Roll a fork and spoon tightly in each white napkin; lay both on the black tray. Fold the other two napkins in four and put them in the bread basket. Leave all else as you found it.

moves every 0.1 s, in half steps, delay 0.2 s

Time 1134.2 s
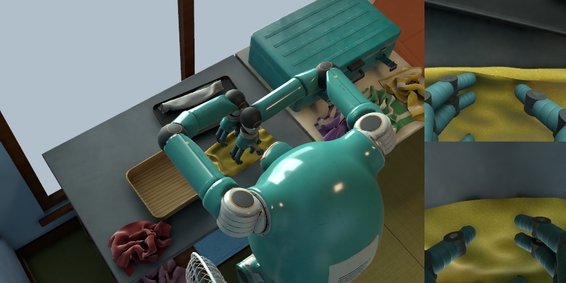C558 R542914495500600499420499439043t500469646i512529647m488529646e605845533 L528914512499600499579501561043t500530646i512471647m488471647e480833460

L500500500
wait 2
R498500502 L498502502500502500500
R496500506500500502500 L494502506
L496502504500502502500
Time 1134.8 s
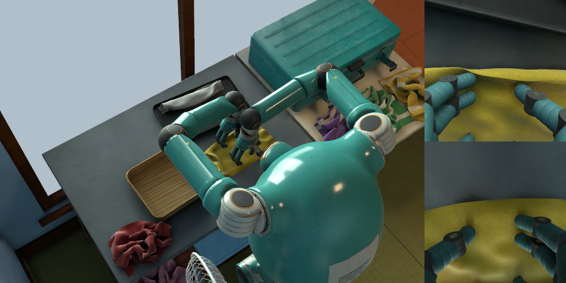C558 R542915495499600499420499439043t500469646i512529647m488529646e605846532 L528915512499600499579501561043t500530646i512471647m488471647e480833460

R498500502 L498500502
hold
hold
L500500500
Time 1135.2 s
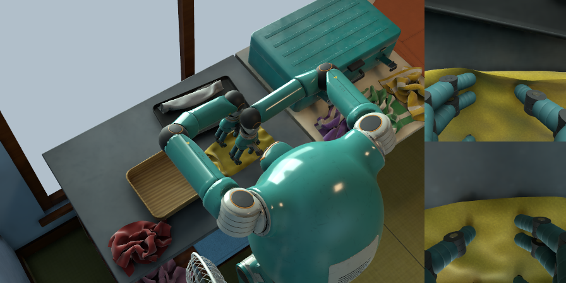C558 R541915496498600499420498439043t500469646i512529647m488529646e606846532 L527916513498600499580502560043t500530646i512471647m488471647e481833460

R500504500 L500504500
R500506500 L500506500
R500508500 L500506500
R500508500 L500506500
L500508500
